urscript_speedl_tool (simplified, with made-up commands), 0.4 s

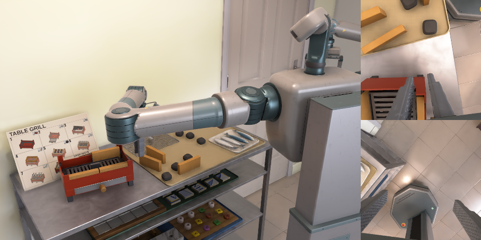R 661 503 1597, 0 100 0, 93 0 -36, 128. L -184 718 1310, -1 100 0, 53 0 -85, 26. Base. Camera 873, 0 40 92, 100 1 0

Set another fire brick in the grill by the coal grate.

right: speedl(in_tool([0.000, 0.000, 0.000, 0.00, 0.00, 0.00]), a=5)
right: rq_move(0)
left: speedl(in_tool([0.262, 0.040, 0.039, 0.00, 0.01, -0.15]), a=5)
left: rq_move(202)
set_base([0.000, 0.000, 0.000])
